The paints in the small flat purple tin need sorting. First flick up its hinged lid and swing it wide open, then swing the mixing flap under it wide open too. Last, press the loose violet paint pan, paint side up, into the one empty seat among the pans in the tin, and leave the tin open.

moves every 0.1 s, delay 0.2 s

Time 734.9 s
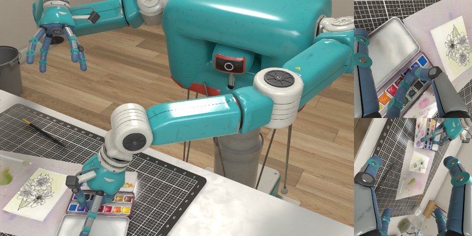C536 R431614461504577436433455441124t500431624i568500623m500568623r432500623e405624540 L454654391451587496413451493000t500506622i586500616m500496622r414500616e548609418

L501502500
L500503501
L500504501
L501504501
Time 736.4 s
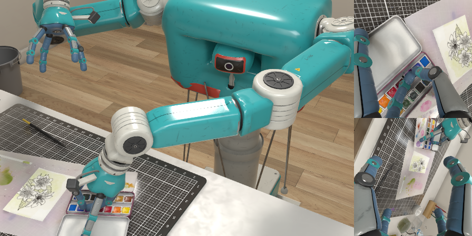C536 R431614461504577436433455441124t500431624i568500623m500568623r432500623e405624540 L454656391451587496413451493000t500507622i586500616m500496621r414500616e548610418

Lt500501498i503500497m500497500r497500498
L503500500t500499497i498500502m500499499r502500502
Li496500504m500499499r504500504
Lt500498499i495500504r505500504
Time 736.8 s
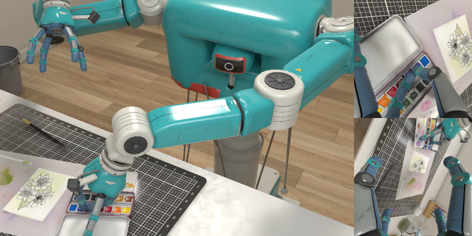C536 R431614461504577436433455441124t500431624i568500623m500568623r432500623e405624540 L454656391451587496413451493000t500508623i595500609m500497621r404500608e549610417

Lm500500501r504500503
hold
Li496500502r503500502
Li496500503r504500502
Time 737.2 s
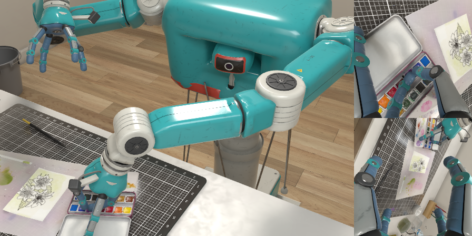C536 R431614461504577436433455441124t500431624i568500623m500568623r432500623e405624540 L454656391451587496413451493000t500508622i590500613m500497621r410500614e549610417

Li497500502r503500502
hold
L500499501500500501500t500498500
L501499501
Lm500501500
L502499501t500498499
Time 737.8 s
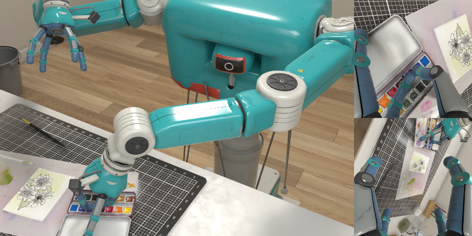C536 R431614461504577436433455441124t500431624i568500623m500568623r432500623e405624540 L454656391450587496414450493000t500508622i586500616m500497621r413500616e550610416

hold
L502498500
hold
hold
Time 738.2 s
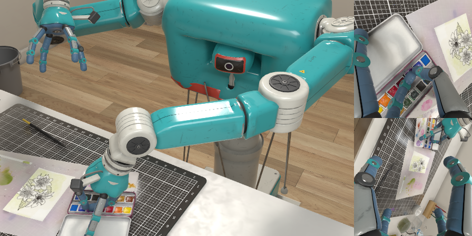C536 R431614461504577436433455441124t500431624i568500623m500568623r432500623e405624540 L455656391450587496414450493000t500508622i586500616m500497621r413500616e551611416

hold
L501494501t500497499
L503489501t500498499
L509479504t500506501i503500498m500493502r498500499
L516470509t500520502i507500495m500477503r494500495
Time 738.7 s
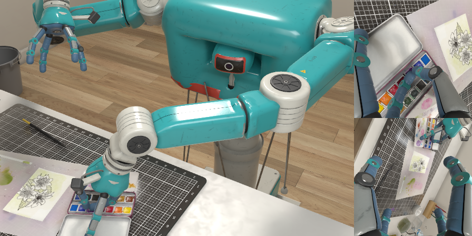C536 R431614461504577436433455441124t500431624i568500623m500568623r432500623e405624540 L455655391450587496414450493000t500507622i586500616m500496622r413500616e551610415

L525464513t500528501i509500493m500468502r491500493
L531462517t500523499m500473500
L535463519t500513499i505500496
L537465521t500504499m500493499
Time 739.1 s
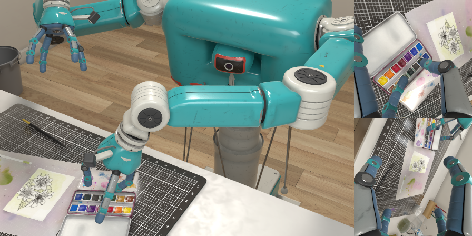C536 R431614461505577436433455441124t500431624i568500623m500568623r432500623e405624540 L463643395450586496414450493042t500529624i593500611m500474624r407500611e560604409

L539467522500501499500t500501500
L539471522
L533478519
L526485514
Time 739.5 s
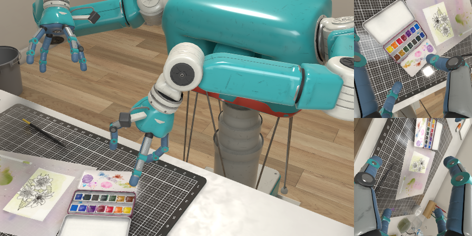C536 R431614461505577436433455441124t500431624i568500623m500568623r432500623e405624540 L479629404450587496414450494060t500537623i597500608m500463623r404500609e576595403

L514491508
L505496503
hold
hold
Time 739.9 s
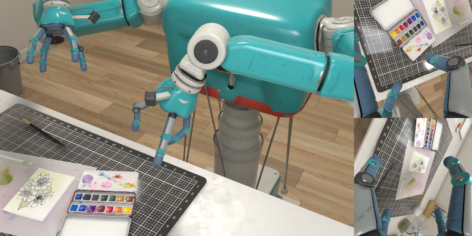C536 R431614461504577436433455441124t500431624i568500623m500568623r432500623e405624540 L488624409450587496414450494060t500537623i597500608m500463623r404500609e585591401

hold
hold
hold
hold
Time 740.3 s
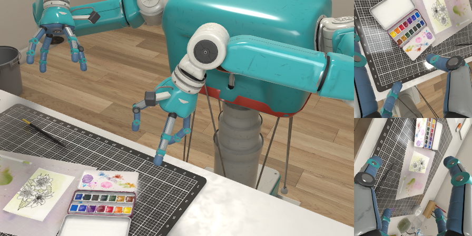C536 R431614461504577436433455441124t500431624i568500623m500568623r432500623e405624540 L488624410450587496413450494060t500537623i597500608m500463623r404500609e585591401

hold
hold
hold
hold
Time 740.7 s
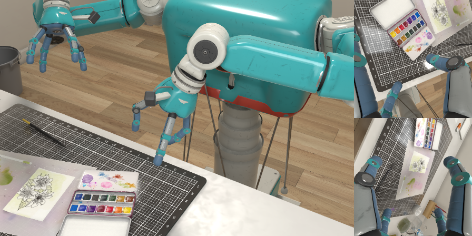C536 R431614461504577436433455441124t500431624i568500623m500568623r432500623e405624540 L488624410450587496413450494060t500537623i597500608m500463623r404500609e585591401

done
